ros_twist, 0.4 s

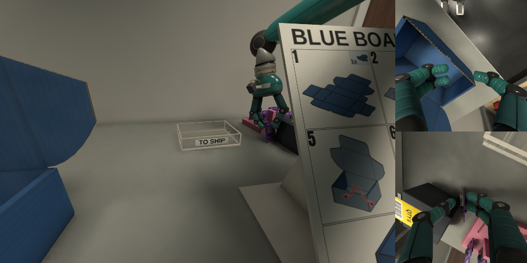R 274 -573 910, -25 5 -97, 94 -22 -25, 20, tips 0 -19 146, 12 18 146, -12 17 147. L 411 138 997, 0 0 -100, -2 100 0, 40, tips 0 29 130, 12 -28 130, -12 -28 130. Base. Head -51 22. Camera 166 -73 1068, 58 -73 -37, -78 -62 0

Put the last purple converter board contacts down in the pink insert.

right_twist: {linear: {x: 0.003, y: -0.002, z: 0.004}, angular: {x: -0.03, y: -0.12, z: -0.05}}
right_gripper: {position: 0.019}
right_thumb: {thumb_x: 0.000, thumb_y: 0.005, thumb_z: -0.001}
right_index: {index_x: 0.000, index_y: -0.003, index_z: 0.000}
right_middle: {middle_x: 0.000, middle_y: -0.003, middle_z: 0.000}
left_twist: {linear: {x: 0.000, y: 0.000, z: 0.000}, angular: {x: 0.00, y: 0.00, z: 0.00}}
left_gripper: {position: 0.040}
left_thumb: {thumb_x: 0.000, thumb_y: 0.000, thumb_z: 0.000}
left_index: {index_x: 0.000, index_y: 0.000, index_z: 0.000}
left_middle: {middle_x: 0.000, middle_y: 0.000, middle_z: 0.000}
cmd_vel: {linear: {x: 0.000, y: 0.000}, angular: {z: 0.000}}
head: {pan: 0.00, tilt: 0.00}
